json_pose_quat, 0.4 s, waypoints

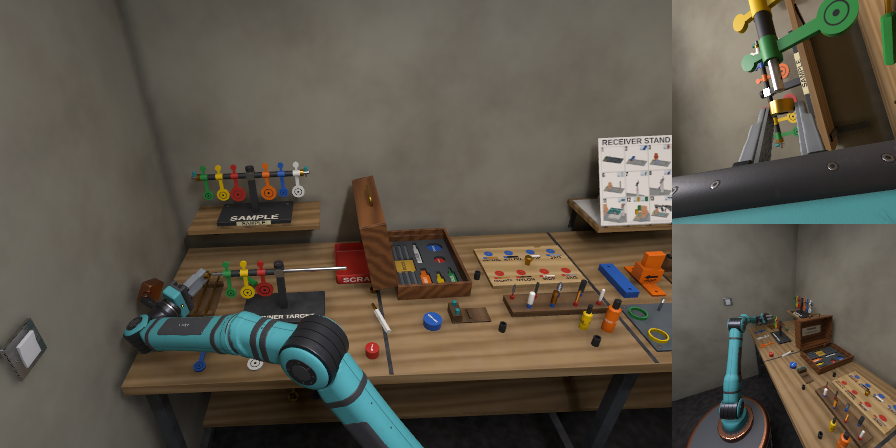R 876 307 161, 43 -88 23, 28 -11 -95, 25. Base. Camera -215 454 939, 74 -42 -52, -51 -86 -4
{"arm": {"position": [0.876, 0.307, 0.161], "rotation": [0.255, -0.075, 0.618, -0.740], "gripper": 0.025}, "base": [0.000, 0.000, 0.000]}

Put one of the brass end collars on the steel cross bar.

{"arm": {"position": [0.879, 0.304, 0.160], "rotation": [0.231, -0.067, 0.609, -0.756], "gripper": 0.000}}
